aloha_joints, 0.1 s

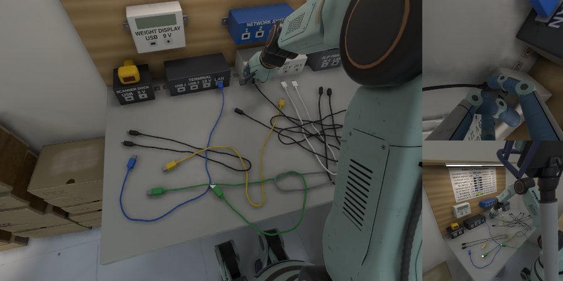R joints 12 19 98 19 22 -24, 597 -109 884, 51 -2 -86, 86 -5 52, 20, tips 0 28 102, 10 -6 141, -13 -5 142. Torso joints 133. Base. Head -15 56. Camera 54 192 1371, 54 -14 -83, -26 -97 0
[0.216, 0.326, 1.713, 0.329, 0.384, -0.417, 0.14, 0.000, 0.028, 0.102, 0.010, -0.006, 0.141, -0.013, -0.005, 0.142, 0.133, 0.000, 0.000, 0.000, -0.259, 0.976]

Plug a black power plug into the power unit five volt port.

[0.218, 0.314, 1.737, 0.349, 0.368, -0.439, 0.03, 0.000, 0.028, 0.102, -0.009, -0.003, 0.133, 0.007, -0.002, 0.134, 0.133, 0.000, 0.000, 0.000, -0.259, 0.976]
